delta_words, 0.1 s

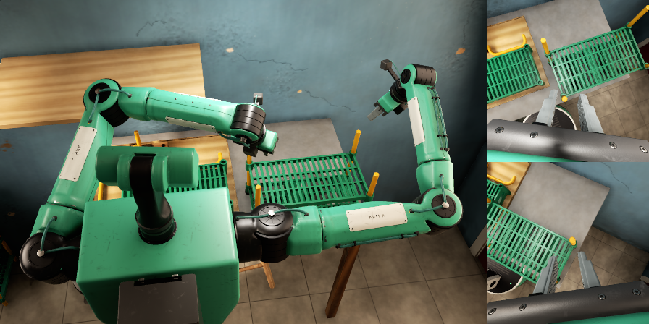R 406 977 1060, -30 90 31, 72 0 69, 32. L 41 939 874, 16 90 42, 93 1 -37, 32. Base. Camera 1363, 0 75 66, 100 0 0

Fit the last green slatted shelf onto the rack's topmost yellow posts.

R left 13 down 7 near 3 tipnear 1 tipright 1 open 12 L left 12 down 8 away 1 tipaway 0 open 12 B500500500
